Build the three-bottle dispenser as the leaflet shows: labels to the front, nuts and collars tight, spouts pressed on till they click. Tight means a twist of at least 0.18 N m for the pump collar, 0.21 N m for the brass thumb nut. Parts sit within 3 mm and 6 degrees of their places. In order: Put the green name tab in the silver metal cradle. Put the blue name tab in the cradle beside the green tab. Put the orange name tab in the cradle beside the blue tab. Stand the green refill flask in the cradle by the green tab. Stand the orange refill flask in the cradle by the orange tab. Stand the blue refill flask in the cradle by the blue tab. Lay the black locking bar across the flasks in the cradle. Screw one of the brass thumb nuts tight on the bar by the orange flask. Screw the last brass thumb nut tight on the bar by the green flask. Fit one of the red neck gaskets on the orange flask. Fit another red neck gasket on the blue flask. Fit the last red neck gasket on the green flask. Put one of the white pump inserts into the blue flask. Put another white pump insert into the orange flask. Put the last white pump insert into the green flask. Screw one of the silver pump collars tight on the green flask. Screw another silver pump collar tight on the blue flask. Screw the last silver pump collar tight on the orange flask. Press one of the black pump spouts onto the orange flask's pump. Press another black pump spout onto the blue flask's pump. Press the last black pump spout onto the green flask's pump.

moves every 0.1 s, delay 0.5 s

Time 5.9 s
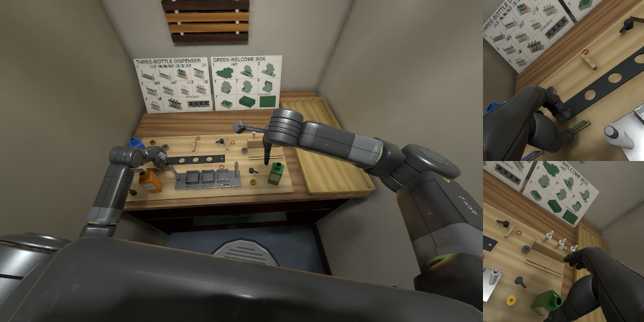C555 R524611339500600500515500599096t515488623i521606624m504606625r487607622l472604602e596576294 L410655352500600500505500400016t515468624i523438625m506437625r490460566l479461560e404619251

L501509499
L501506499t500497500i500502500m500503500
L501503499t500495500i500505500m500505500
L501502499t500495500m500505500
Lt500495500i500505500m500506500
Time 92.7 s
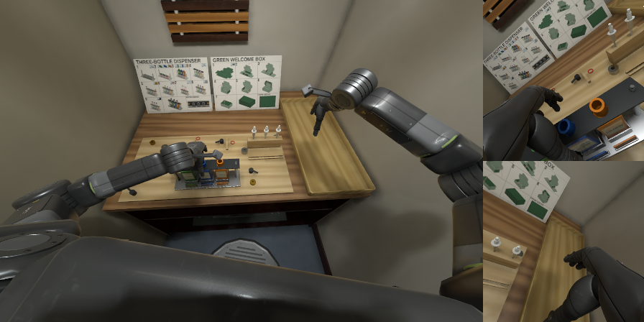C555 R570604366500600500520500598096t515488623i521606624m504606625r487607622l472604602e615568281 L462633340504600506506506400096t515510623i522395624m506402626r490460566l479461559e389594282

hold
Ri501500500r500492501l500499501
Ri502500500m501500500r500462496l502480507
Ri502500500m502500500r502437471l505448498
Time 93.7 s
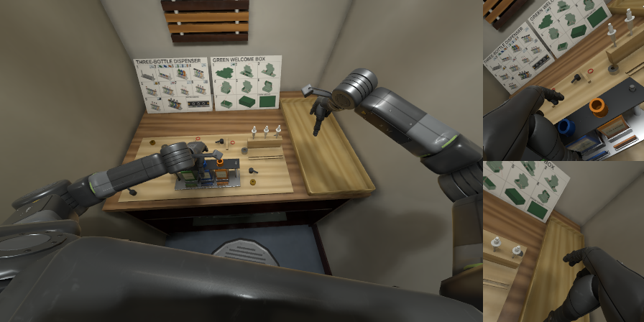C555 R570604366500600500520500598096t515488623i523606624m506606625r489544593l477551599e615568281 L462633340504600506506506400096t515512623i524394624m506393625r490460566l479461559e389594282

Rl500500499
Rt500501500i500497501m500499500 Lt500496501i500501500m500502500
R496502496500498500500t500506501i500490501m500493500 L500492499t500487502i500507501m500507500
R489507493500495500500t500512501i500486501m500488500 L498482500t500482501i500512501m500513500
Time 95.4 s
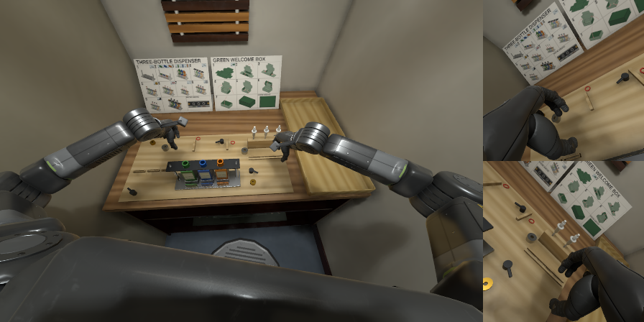C555 R535636347500600500468500595045t515516624i524576626m506576625r490540567l478539560e609584280 L427627364502600503522502403045t515483624i524424626m506424625r490460566l479461559e378579278

R484524489500492501500 L449518534500493501500r501500500
R493514494 L452517532500494501500
L455518530500494502500
R501499499501500500500 L466518523500495502500
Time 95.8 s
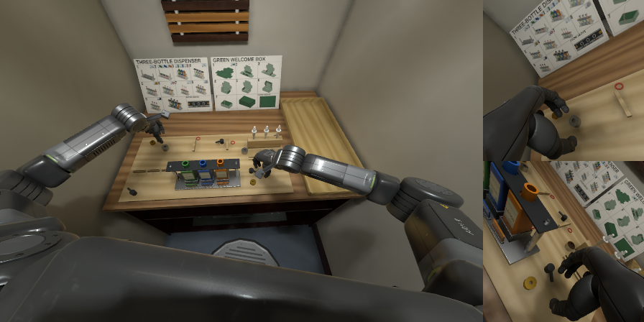C555 R519652337501600500446501584043t515517624i524575626m506575625r490541566l479539560e602592281 L404634378502600501532501405042t515482624i524425625m506424625r489460566l479461560e380580281

L478516515500496501500
L491510506
L498504501
hold
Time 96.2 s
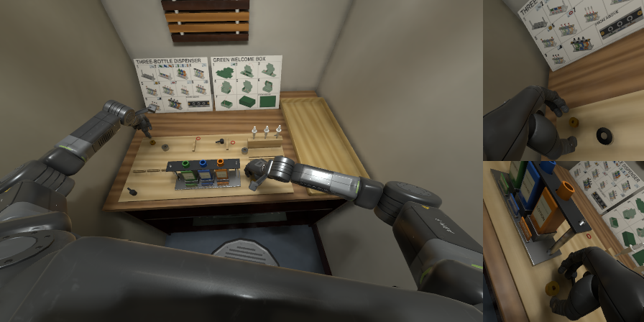C555 R514659334500600499440501580042t515518624i524575626m506575625r490541566l479539560e599595281 L384642391501600500541500409042t515482624i524425625m506425625r490460566l479461560e388583290

hold
hold
hold
hold
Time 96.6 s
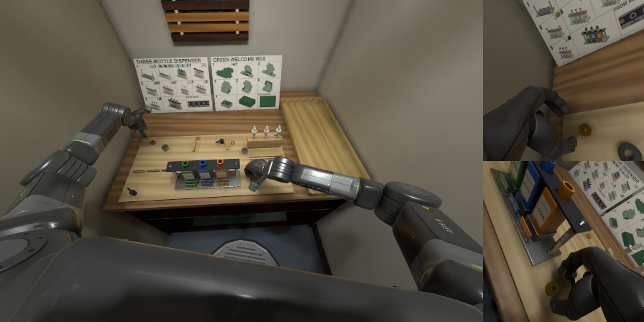C555 R514659334501600500440500580042t515518624i524575626m506575625r490541566l479539560e599595280 L377647395501600500544500410042t515482624i524425625m506425625r490460566l479461560e394584296

R501499500 L501497500
hold
hold
R501499499
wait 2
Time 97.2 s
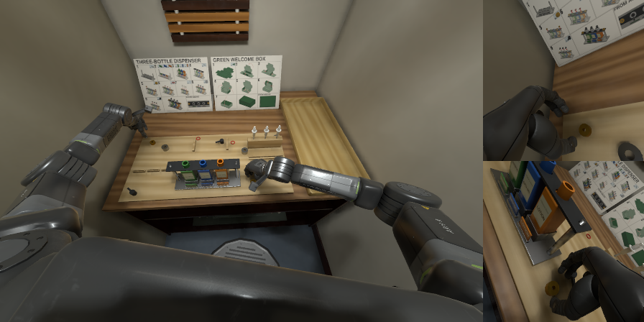C555 R514659334501600500440500580042t515518624i524575626m506575625r490541566l479539560e599595281 L378647395500600500544500410042t515482624i524425625m506425625r490460566l479461560e394584296

R501505499
R501511500
R501513499
R501512499
R501510499500500501500
R501508499t500503500i500496500m500497500
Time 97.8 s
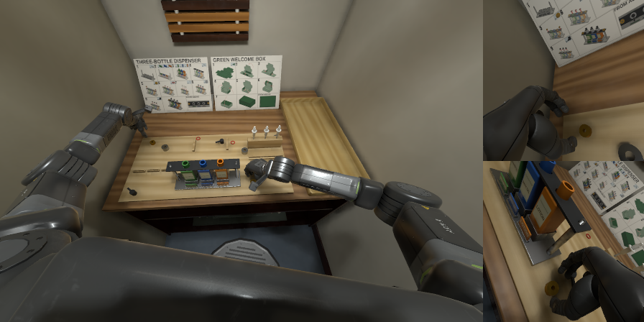C555 R514659335501600500440500580042t515518624i524575626m506575625r490541566l479539560e599595281 L378647396500600500544500410042t515482624i524425625m506425625r490460566l479461560e394584296

R501504499t500505500i500494500m500495500
Rt500505500i500494500m500495500
Rt500505500i500494500m500495500 L501498499
Rt500504500i500494500m500495500
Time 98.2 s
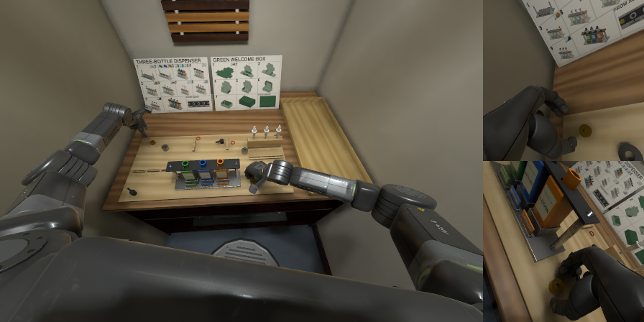C555 R515665335500600500440500580042t515518624i524575626m506575625r490541566l479539560e597597280 L378647396500600500544500410042t515482624i524425625m506425625r490460566l479461560e394584296

Rt500504500i500494500m500495500
Rt500505500i500494500m500495500
Rt500505500i500499500m500495500
R501500499t500500499m500495500
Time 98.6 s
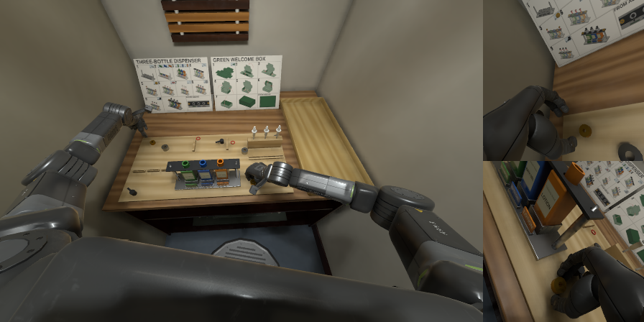C555 R515666335500600500440500580031t515523625i524568626m506569625r490541566l479539560e597598279 L378647396500600500544500410042t515482624i524425625m506425625r490460566l479461560e394584296

Rm500497500
Rt500506499i499494499m500498499l500500499
Rt500512498i499492498m500498498r500500498l500500498
Rr500500497l501500497
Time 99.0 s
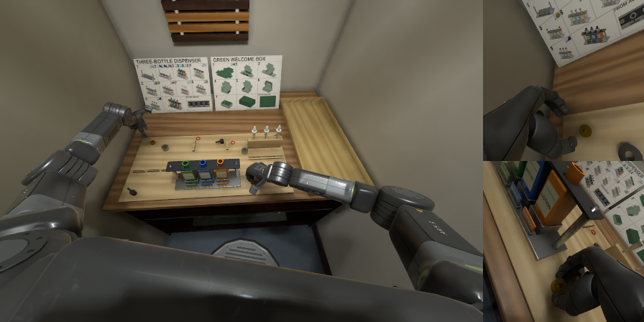C555 R515666335500600500440500580022t515527625i524564626m506563626r490541566l479539560e597598279 L378647396500600500544500410042t515482624i524425625m506425625r490460566l479461560e394584296

R500497499m500497499r500500497
R500488499t502510498m500496499r500500497l501500497
R499475499r500500497
R497460501m500496498r500500497l500500498
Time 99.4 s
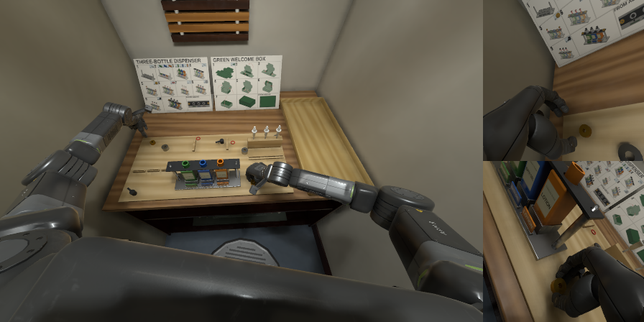C555 R515666335500600500440500580020t515527624i524563626m506562625r490541565l479539559e597598279 L378647396500600500544500410042t515482624i524425625m506425625r490460566l479461560e394584296

R494447502r500500497l500500498
R489440504500501500500t502511497i499493498l500500498
R483438505500502500500t502513497i499492498r500501497l500501498e490479521
R475438507500503500500e481479525
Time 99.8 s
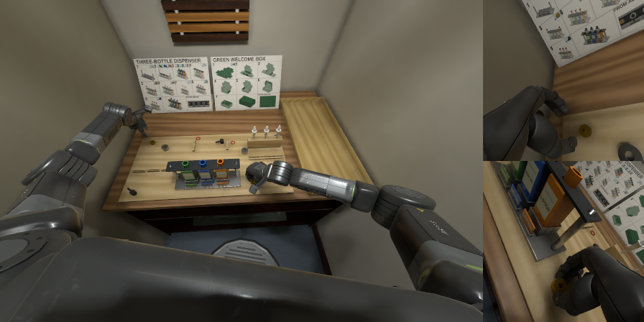C555 R514662335500600500440500580020t515528625i524563626m506562625r490540561l479539555e598596280 L378647396500600500544500410042t515482624i524425625m506425625r490460566l479461560e394584296

R471443509l500501499e473479527
R469466510500503500500m500495498r499501499l500501499
R471493509500503500500
R481514505
